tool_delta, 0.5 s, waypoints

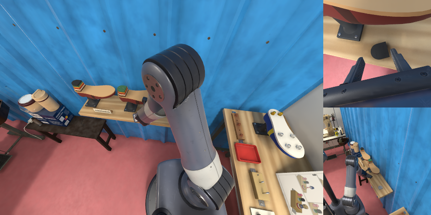R -114 643 416, -18 81 55, 95 0 30, 62. Camera 1557, 0 80 60, 100 0 0

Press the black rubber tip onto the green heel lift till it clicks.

R499503506500500501500
